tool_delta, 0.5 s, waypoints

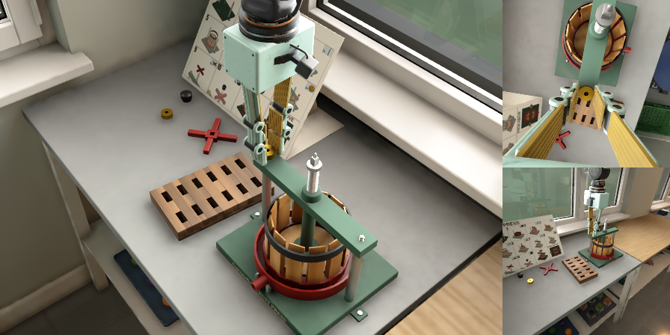R 23 684 740, 0 100 0, -75 0 -66, 28. Base. Camera 906, -1 71 71, 100 1 0

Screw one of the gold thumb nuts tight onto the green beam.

R500500500500500593490 B500500500
